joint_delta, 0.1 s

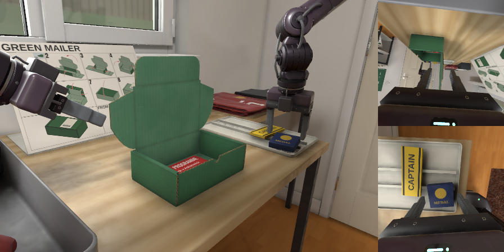R joints 82 65 -124 109 -56 -24 34, 349 -350 52, 2 -17 -99, -99 -13 0, 81. L joints 58 57 -84 83 -41 41 28, 489 156 156, 0 -86 -51, 100 0 0, 45. Torso joints 789. Base. Camera 78 354 276, 64 -70 -30, -73 -68 4

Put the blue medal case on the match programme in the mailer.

R474477496474525489497500 L500501500502501499500500 B500500500
